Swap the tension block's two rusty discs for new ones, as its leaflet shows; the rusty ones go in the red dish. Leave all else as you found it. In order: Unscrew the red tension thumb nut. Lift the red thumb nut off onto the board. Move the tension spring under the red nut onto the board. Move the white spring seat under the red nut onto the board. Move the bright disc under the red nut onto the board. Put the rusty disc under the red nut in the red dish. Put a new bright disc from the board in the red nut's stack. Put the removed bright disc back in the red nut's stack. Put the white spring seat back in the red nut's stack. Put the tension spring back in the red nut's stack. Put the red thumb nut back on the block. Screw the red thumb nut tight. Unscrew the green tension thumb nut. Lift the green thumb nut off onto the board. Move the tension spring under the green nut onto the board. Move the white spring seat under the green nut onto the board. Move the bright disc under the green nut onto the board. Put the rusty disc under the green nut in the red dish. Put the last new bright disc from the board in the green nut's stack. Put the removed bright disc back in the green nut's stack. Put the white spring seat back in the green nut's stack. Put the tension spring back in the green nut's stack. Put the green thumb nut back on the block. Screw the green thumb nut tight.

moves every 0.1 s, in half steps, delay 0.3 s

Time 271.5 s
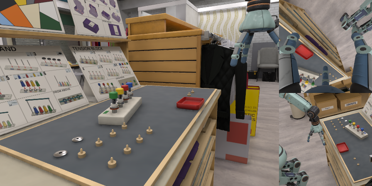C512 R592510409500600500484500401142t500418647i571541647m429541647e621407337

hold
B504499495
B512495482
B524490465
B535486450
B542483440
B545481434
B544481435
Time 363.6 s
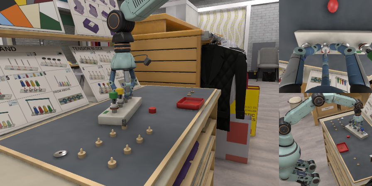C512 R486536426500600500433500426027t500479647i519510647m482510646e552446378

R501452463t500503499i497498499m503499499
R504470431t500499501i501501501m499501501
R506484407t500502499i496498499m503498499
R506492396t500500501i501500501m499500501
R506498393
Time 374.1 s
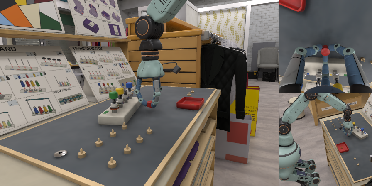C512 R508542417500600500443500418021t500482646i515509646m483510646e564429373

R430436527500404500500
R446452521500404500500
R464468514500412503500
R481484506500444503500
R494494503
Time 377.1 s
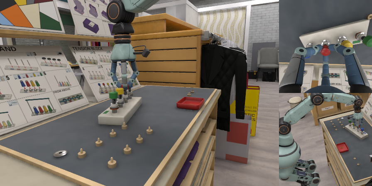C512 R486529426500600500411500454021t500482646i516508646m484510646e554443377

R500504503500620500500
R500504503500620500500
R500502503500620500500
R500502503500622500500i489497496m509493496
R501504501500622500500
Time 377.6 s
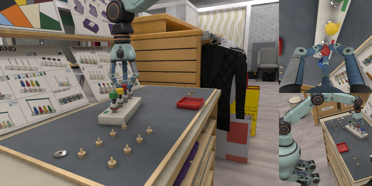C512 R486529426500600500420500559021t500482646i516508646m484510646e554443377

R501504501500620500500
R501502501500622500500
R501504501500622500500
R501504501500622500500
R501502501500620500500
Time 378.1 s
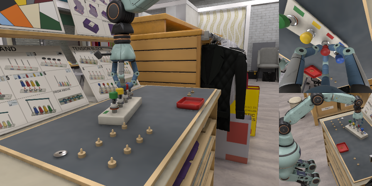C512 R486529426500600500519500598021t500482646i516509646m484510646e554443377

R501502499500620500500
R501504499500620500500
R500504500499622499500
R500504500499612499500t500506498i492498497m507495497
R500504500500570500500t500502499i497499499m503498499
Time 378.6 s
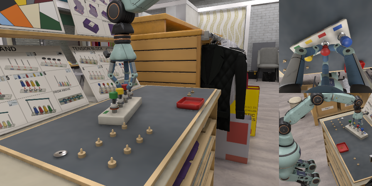C512 R486529426500600501597500525021t500482646i516509646m483509646e554443377

R500502497500526500500t500499500i501500500m499500500
Rt500496500i503501500m497501500
R500504500
Rm498501500
R500500500500492500500m500501500
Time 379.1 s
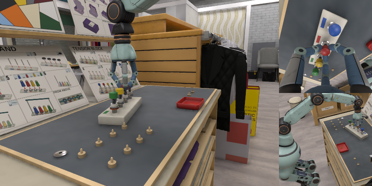C512 R486529426500600500592500461023t500481646i517509647m482510646e554443377

R500498500500452500500i502502500
R500496500500406500500t500499500m500501500
R500498500500384500500m499500500
R500500500500382500500
R500500500500380500500
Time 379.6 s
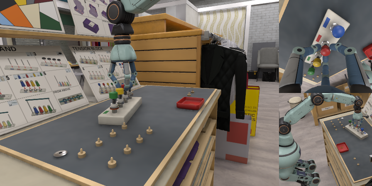C512 R486530426500600500599500486028t500478646i519511646m481512646e554443377

R500500500500382500500
R500500500500382500500
R500500500500380500500
R500500500500380500500
R500500500500382500500
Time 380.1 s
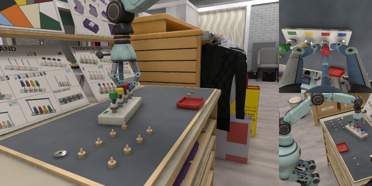C512 R486530426500600501557499582030t500477646i520512646m480511646e554443377

R500500500500382500500
R500500500500380500500
R500500500500380500500t500499500
R500500500500380500500
R500500500500380500500
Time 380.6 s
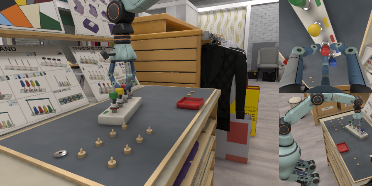C512 R486530426500600501450499587030t500477646i520512646m480511646e554443377

R500500500500380500500
R500500500500382500500
R500500500501382499500t500503500i496498500m504498500
R500500500501380499500
R500500500500390500500t500503501i496498500
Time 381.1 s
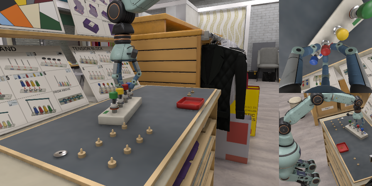C512 R486529426500600500400500493031t500476646i520512646m480511646e554443377

R500500500500430500500t500503501i496498500m504498500
R500500500500476500500t500504500i500499500m500501500
Rt500505500
R500502500500500500500t500502499i496497498m504498498
R500500500500508500500t500505497i491494496m509495496
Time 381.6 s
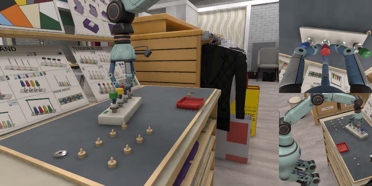C512 R486529426500600500441500419024t500480647i516511647m482509647e554443377

R500500500500550500500t500508496i487492494m513493494
R500500500500594500500
R500500500500616500500
R500500500500620500500m511493495
R500500500500618500500i488494494
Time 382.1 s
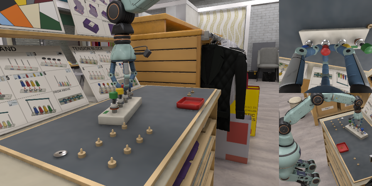C512 R486530426500600500423500436021t500482646i516510647m484509646e554443377

R500500500500618500500
R500500500500620500500
R500500500499620501500
R500500500499620501500
R500500500500618500500
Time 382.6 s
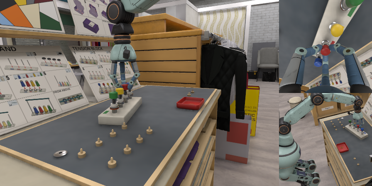C512 R486530426500600501409500541021t500482646i516510646m484509646e554443377

R500500500500618500500
R500500500500618500500
R500500500500618500500
R500500500500620500500
R500500500500620500500
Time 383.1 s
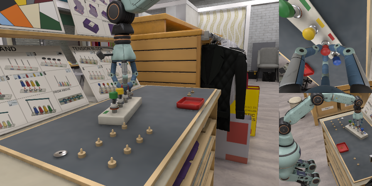C512 R486530426500600500498500600021t500482646i516510646m484509646e554443377

R499500501500618500500
R499500501500618500500
R500500500500620500500
R500500500500618500500
R499500501500612500500t500506497i491496496m508495496
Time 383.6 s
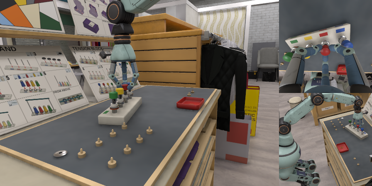C512 R486530426500600500589500546021t500482646i515510646m483509647e554443377

R499500501500570500500t500502499i497499499m503498499
R500500500500526500500t500499500i501500500m499500500
R500500500t500496500i503501500m498501500
Rt500496500i503502500m497502500
hold
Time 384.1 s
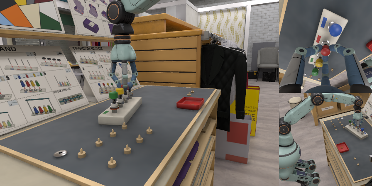C512 R486530426500600500592500462022t500481646i516511647m483509647e554443377

hold
Ri501500500
R500500500500492500500
R500500500501450501500i501499500
R500500500501406501500
R500500500500386500500i501500500
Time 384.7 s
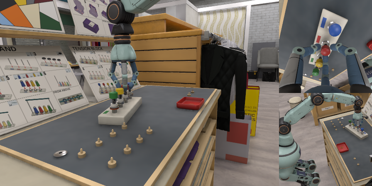C512 R486530426500600500592500461030t500477646i519512647m480511647e554443377

R500500500500382500500
R500500500500382500500
R500500500500380500500
R500500500500380500500
R500500500500382500500
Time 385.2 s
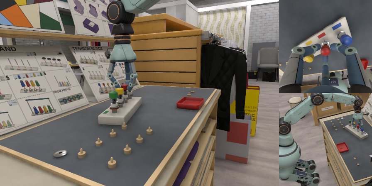C512 R486530426500600500592500540031t500477646i520512647m480511647e554443377

R500500500500382500500
R500500500500380500500
R500500500500382500500
R500500500500382500500
R500500500500382500500
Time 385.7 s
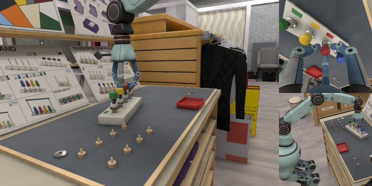C512 R486530426500600500504500600031t500477646i520512647m480511647e554443377

R500500500500380500500
R500500500500380500500
R500500500500380500500
R500500500500382500500
R500500500500380500500
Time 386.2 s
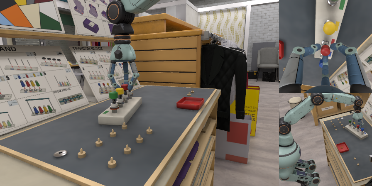C512 R486530426500600500412500547031t500477646i520512647m480511647e554443377

R500500500500382500500
R500500500500382500500
R500500500501382501500
R500500500501380501500
R500500500500382500500
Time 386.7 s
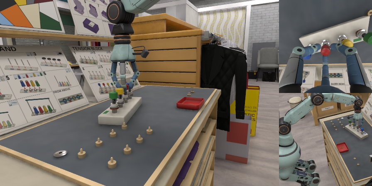C512 R486530426500600500420500441031t500477646i520512647m480511647e554443377

R500500500500380500500t500505500i495497500m505497500
R500500500500382500500
R500500500501388501500t500505500i495497500m505497500
R500500500501430501500t500501500i499499499m502499499
R500500500500476500500t500503498i495496497m506498497
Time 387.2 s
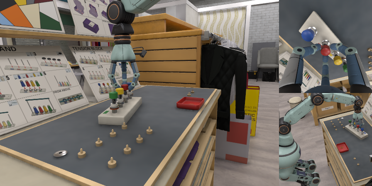C512 R486530426500600500518500402029t500478646i520511647m480511647e554443377

Rt500507497i491493495m510495495
Rt500509496i489492494m513494494
R500498500500510500500m512494494
R500498500500550500500
R499500501500594500500
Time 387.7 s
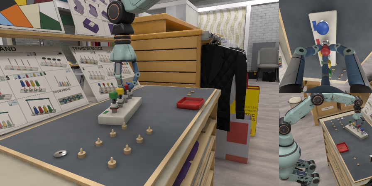C512 R486530426500600500566500425022t500481646i516510646m483509647e554443377

R501500501500616500500m510493495
R501498501500618500500
R500498500500618500500
R500500500500620500500
R500500500499620499500
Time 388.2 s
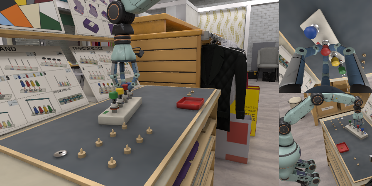C512 R486530426500600500513500401021t500482646i516509646m484510646e554443377

R500498500499620499500
R500500500500620500500
R500500500500620500500
R500498500500620500500
R500498500500618500500
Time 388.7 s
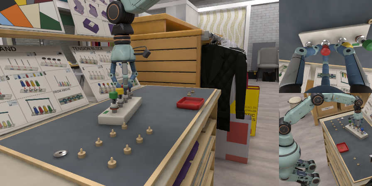C512 R486530426500600500417500445021t500482646i516509646m484509646e554443377

R500500500499620501500m509492495
R500500500499620501500
R500498500500618500500
R500498500500618500500
R500500500500618500500
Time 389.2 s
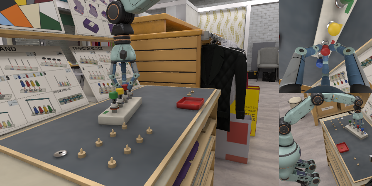C512 R486530426500600500414500552021t500482646i516509646m484509646e554443377

R500500500500618500500
R500498500500620500500
R500498500500620500500
R500500500500618500500
R500500500500620500500
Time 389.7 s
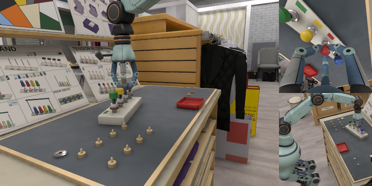C512 R486530426500600500509500600021t500481646i516509646m484509646e554443377

R500498500500620500500
R499498501500620500500
R499500501500620500500
R500500500500610500500t500507497i493495496m507494496
R500498500500570500500t500502499i498498499m503498499
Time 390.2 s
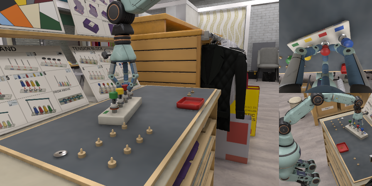C512 R486530426500600500594500535021t500481646i516509646m484509647e554443377

R499498501500526500500t500499500i501500500m499501500
Rt500497500i503501500m497501500
Rt500496500i503501500m497501500
Rt500497500
Rt500499500i501501500
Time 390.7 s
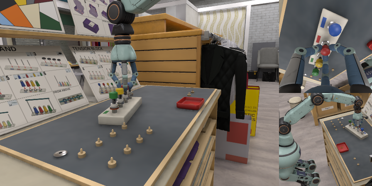C512 R486530426500600500592500461023t500481646i517510647m483510647e554443377

hold
Rm499501499
Rt500499500
Ri501500500
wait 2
R500500500500450500500
R500500500501400501500
R500500500501382501500
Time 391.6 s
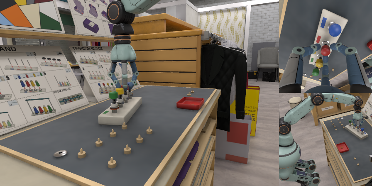C512 R486530426500600500592500461031t500476646i520511647m479512646e554443377

R500500500500382500500
R500500500501380499500
R500500500500380500500
R500500500500382500500
R500502500500382500500
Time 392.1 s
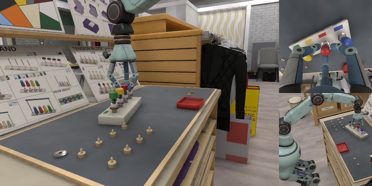C512 R486530426500600500586500550031t500476646i520511647m479512646e554443377

R500500500500382500500
R500500500500380500500
R500500500500382500500
R500500500500380500500
R500500500500382500500
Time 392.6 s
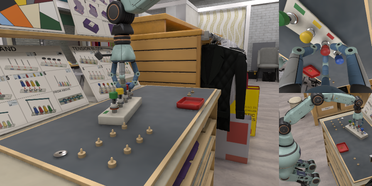C512 R486530426500600500493500600031t500476646i520511647m479512646e554443377

R500500500500382500500
R500500500500380500500
R500500500500380500500
R500500500500382500500
R500500500500382500500
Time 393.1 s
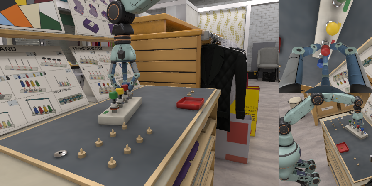C512 R486530426500600500407500537031t500476646i520511647m479512646e554443377

R500500500500378500500
R500500500500382500500
R500500500501380501500
R500500500501382501500
R500500500500382500500
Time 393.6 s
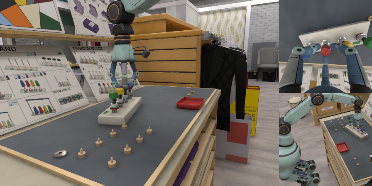C512 R486530426500600500427500432031t500476646i520511647m479512646e554443377

R500500500501382499500t500505500i496498500m504498500
R500500500501382501500
R500500500500388500500i496498500
R500500500500430500500t500505500i499500500m504498500
R500500500500474500500t500501500i499499500m500501500
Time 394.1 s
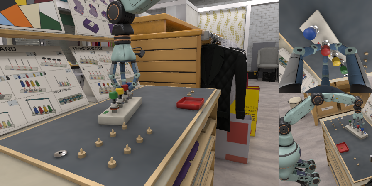C512 R486530426500600500529500404027t500479646i519510647m481511646e554443377

Rt500503498i495497497m504498498
Rt500506497i490494496m508495496
Rt500509496i489493495m511494495
Ri490494495
R499498499
hold
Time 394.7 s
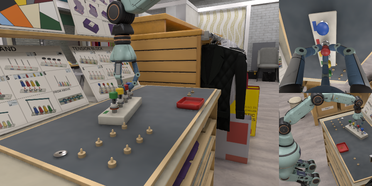C512 R486530426500600500566500425021t500482646i516509646m483509646e554443377

hold
R500498497500550500500i490495495
R500498497500600500500
R499498499500618500500
R499498499500620500500
R499498499500620500500
R500498500500620500500
R500498500500620500500i489497495m508493495
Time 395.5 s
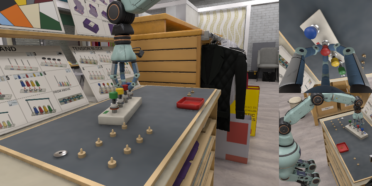C512 R486530426500600500514500401021t500482646i516508646m484510646e554443377

R500498500500618500500
R499498499500620500500
R500498500499620501500
R500498500499620501500
R499498501500620500500
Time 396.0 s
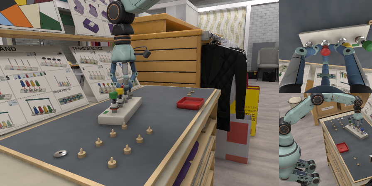C512 R486530426500600500417501444021t500482646i516508646m484509646e554443377

R499498501500620500500
R500498500500618500500
R501498501500618500500
R501498501500620500500
R501498501500618500500
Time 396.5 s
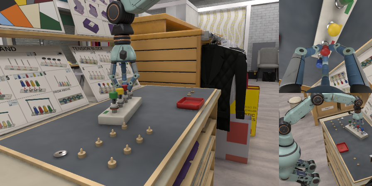C512 R486530426500600500414500552021t500482646i516509646m483509646e554443377

R501498501500620500500
R500498500500620500500
R501498499500620500500
R501498499500618500500
R501498499500618500500
